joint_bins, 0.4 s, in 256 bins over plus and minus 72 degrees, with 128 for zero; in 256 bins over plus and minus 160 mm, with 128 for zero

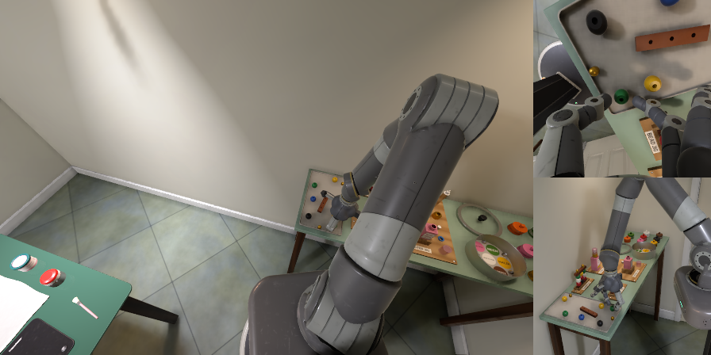R joints 37 40 10 127 -28 18 36, 419 -193 42, -1 0 -100, 68 -74 -1, 33, tips 0 -29 176, 30 119 162, 0 27 178, -30 125 157. Torso joints 891. Base. Camera 16 149 895, 62 -6 -78, -10 -100 0

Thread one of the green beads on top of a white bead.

126 131 126 127 128 125 129 37 128 132 128 128 131 126 128 123 128 128 128 128 128 128 128 128
